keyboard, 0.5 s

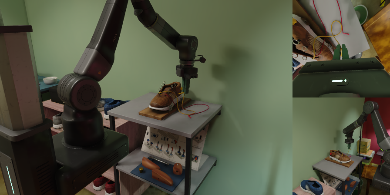R 184 318 1046, -1 100 2, 45 2 -89, 5. Base. Camera 1253, -1 32 95, 100 3 0

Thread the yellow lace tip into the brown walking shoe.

> a21 r78 w70 i2 e51 l1 x5
